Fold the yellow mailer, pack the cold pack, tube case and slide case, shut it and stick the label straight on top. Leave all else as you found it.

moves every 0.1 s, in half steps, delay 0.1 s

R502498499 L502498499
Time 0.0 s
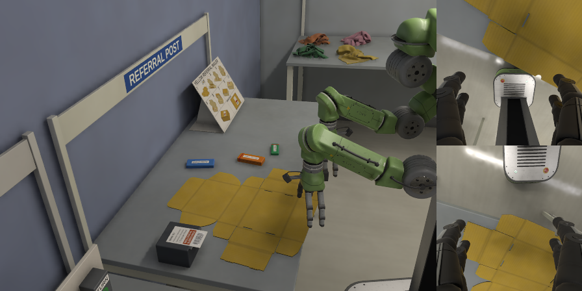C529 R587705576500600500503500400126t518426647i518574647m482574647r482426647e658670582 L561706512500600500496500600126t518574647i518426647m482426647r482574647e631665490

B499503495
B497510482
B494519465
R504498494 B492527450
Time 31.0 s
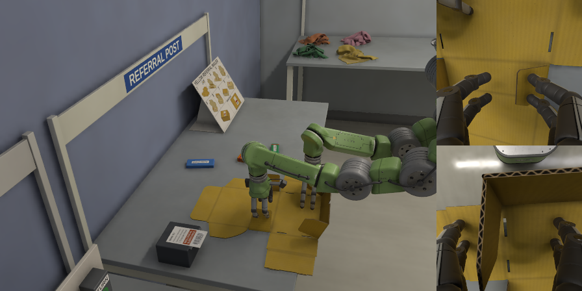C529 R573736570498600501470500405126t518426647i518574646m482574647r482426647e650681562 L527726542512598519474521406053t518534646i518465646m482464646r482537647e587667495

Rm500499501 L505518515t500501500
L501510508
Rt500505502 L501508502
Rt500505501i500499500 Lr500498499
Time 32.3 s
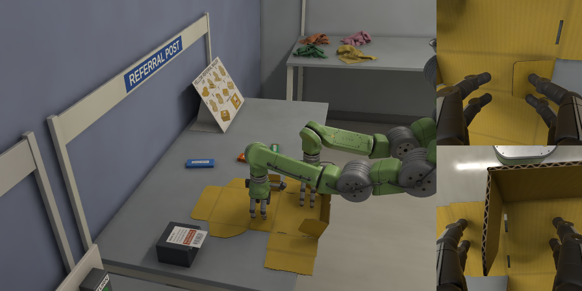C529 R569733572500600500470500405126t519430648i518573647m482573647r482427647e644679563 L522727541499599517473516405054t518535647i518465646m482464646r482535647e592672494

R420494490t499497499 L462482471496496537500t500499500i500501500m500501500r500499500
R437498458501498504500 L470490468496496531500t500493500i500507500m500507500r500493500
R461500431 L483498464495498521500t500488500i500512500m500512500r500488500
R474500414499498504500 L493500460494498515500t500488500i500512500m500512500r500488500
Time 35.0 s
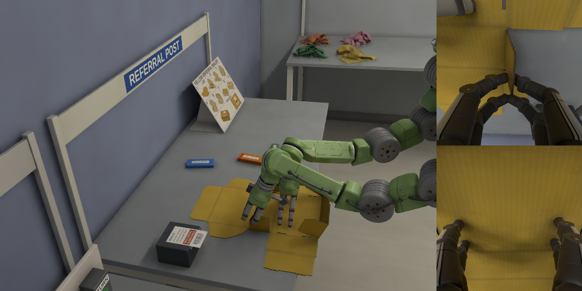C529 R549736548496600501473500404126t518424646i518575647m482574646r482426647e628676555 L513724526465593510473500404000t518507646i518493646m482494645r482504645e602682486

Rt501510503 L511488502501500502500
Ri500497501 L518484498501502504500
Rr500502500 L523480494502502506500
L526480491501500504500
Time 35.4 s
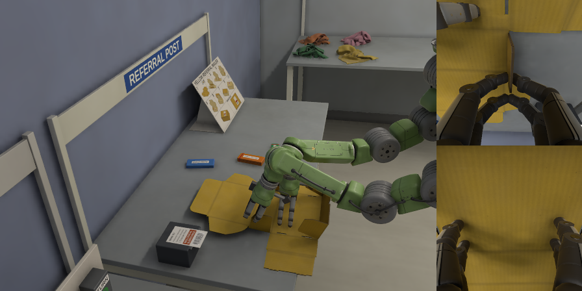C529 R549736548496600501473500404126t518425646i518575647m482574646r482426647e628676555 L516721525463592511472501404000t518506646i518493646m482494645r482504645e606684485

Rt501511503 L528484490501500504500
Ri500496501 L531486491501500504500
L533488491501500504500
Rt501512504 L533492491501500504500
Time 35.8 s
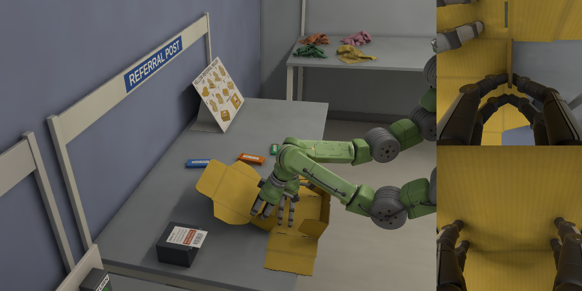C529 R549736548496600501474500404126t518424645i518576646m482574646r482426646e628676555 L522718524459590512472501404000t518506646i518493646m482494645r482504645e612687482

Ri500495502 L533494491499498504500
Rt501513505r500502501 L535498490
Ri500494503 L535502490501496502500
L533506491501494504500
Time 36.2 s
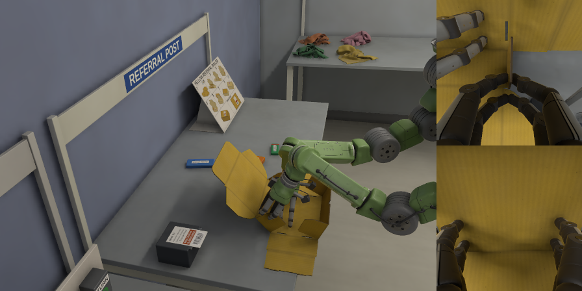C529 R549736548496600501474500404126t518424646i518576645m482574646r482426646e628676555 L529717522456589512473500404000t518506646i518493646m482494645r482504645e620690479

Rt501514505m500498501 L533508493501492504500
Ri500493503 L534512495501492504500
L532516495501492504500
Rt501514505 L530518496501492502500
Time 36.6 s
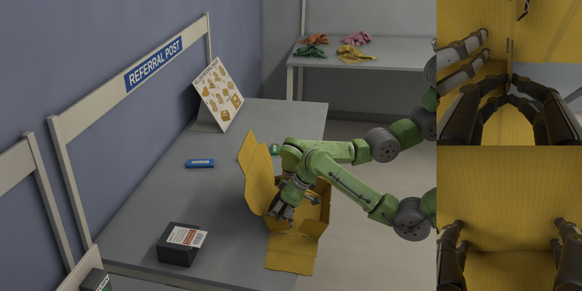C529 R549736548496600501474500404126t518425646i518576646m482574646r482426647e628676555 L535718520451586511479501402000t518506646i518493646m482494645r482504645e628693476

Rt501515505i500492503 L528526497501494502500
L524538496499496498500
Ri500492504r500501501 L517546494
Ri500491504 L508544493
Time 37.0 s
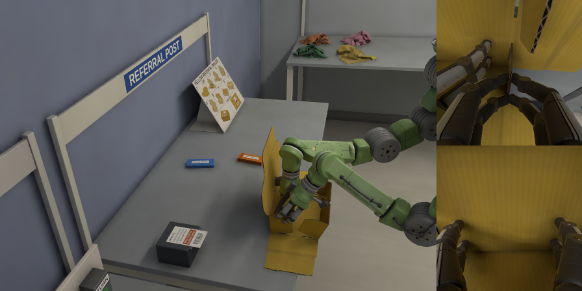C529 R549736548496600502473500404126t518425646i518576646m482574646r482427647e627676555 L540720520446584511482501402000t518508647i518494646m482495642r482505646e633695473

hold
R515550499t502515504i500490504m500498501
L498536494
R513538500i500489504
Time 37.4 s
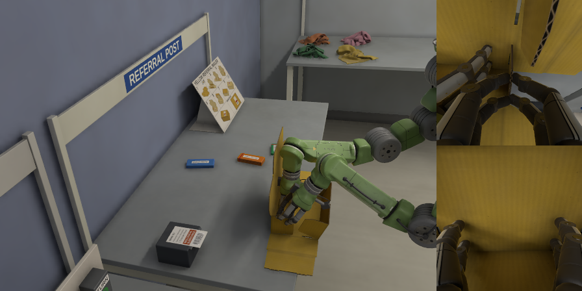C529 R549736548495600502473500404126t518425646i518576646m482574647r482427647e627676555 L541721520446583511482501402000t518508647i518495646m482496641r482506646e634695473

R507504502t503515505e510496503 Le496504501
R502470506t502510502i500490502m500495501r500503500
R498450513t500507499i500490500m500490500r500508499
R506440517t499503497i500493498m500490499r500510499 Lm500513497
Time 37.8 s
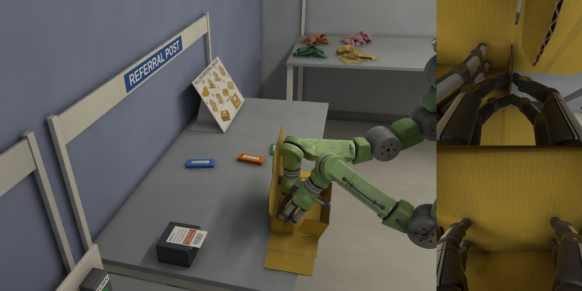C529 R550731549497600501473500404113t520437649i518566649m482571648r482430648e628674555 L541721520446583511482501402000t518508647i518495646m482497640r482506645e634696473

R527426510499500498500t499504498i500493498m500491499r500509499
R545412508t499505499i500491499m500490499r500510499
R552412522t500506500i500489500m500489500r500511500
R551428548501500496500t500506500i500488500m500488500r500512500
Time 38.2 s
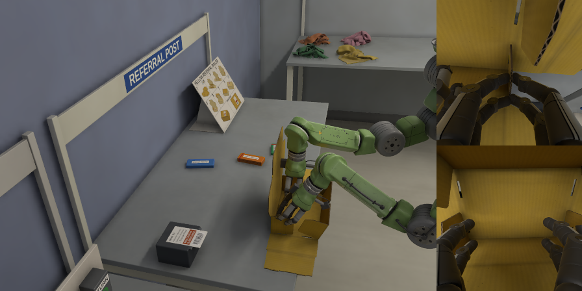C529 R557714552496600501473500404098t518442647i518556647m482557647r482443647e635669557 L541721520446584511482501402000t518508647i518495646m482497640r482506645e634695473

R540460579500500494500t500507500i500488500m500488500r500512500
R530500593t500507500i500489500m500488500r500512500
R520546582498502494500t500507500i500495500m500495500r500510500
R511572556t500508500i500494500m500494500e514528516
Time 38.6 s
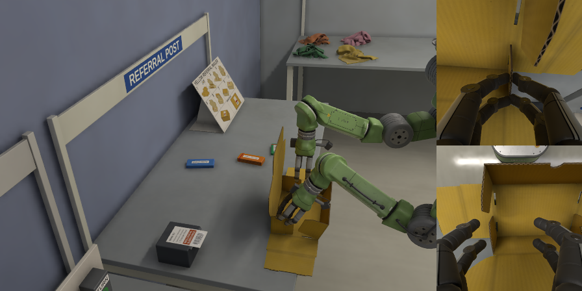C529 R566707566498600500473500404078t518450647i518543647m482544647r482456647e640667562 L541721520446584511482501402000t518508647i518495646m482497640r482506645e634695473

R503566527501500497500t500508500i500490500m500490500r500509500 Le496498501
R499550504t500509500i500488500m500488500r500512500
R497540497t500510500i500488500m500488500r500512500
R497538497t500512500i500488500m500488500r500512500
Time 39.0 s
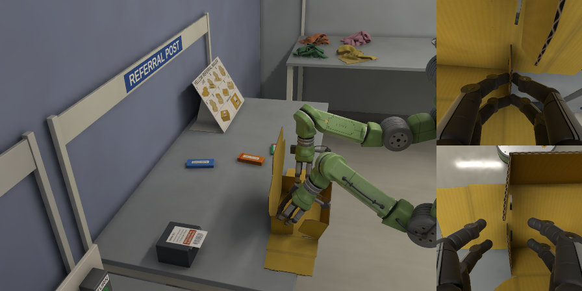C529 R568721574500600500473500404054t518461647i518532647m482533647r482469647e642673564 L541721520446584511482501402000t518508647i518495646m482497640r482506645e634695473

R496530499t500512500i500487500m500488500r500512500
R498522501t500513500i500487500m500488500r500512500
R498512501t500513500i500489500m500488500r500511500
Rt500513500i500494500m500494500r500506500
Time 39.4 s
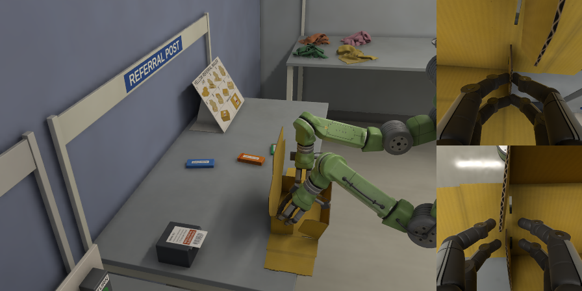C529 R568727574500600500473500404024t518477647i518517647m482518647r482483647e643675564 L541721520446584511482501402000t518508647i518495646m482497640r482506645e634695473

Rt500506500i500496500m500495500r500504500
Rt500506500i500494500m500494500r500506500
Rt500506500i500494500
Rt500506499i500494499m500494499r500506499
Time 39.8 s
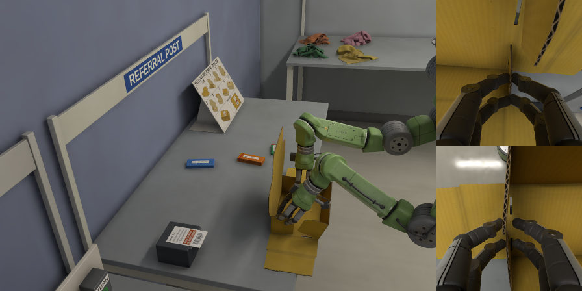C529 R568727574500600500473500404007t518488647i518510647m482511647r482489647e643675564 L541721520446584511482501402000t518508647i518495646m482497640r482506645e634695473

Rt500507499i500495499m500494499r500506499
Rt500503498i500496498m500496498r500505498
Rt500506497i500491496m500492496r500509496
Rt500508496i500485493m500487494r500514493
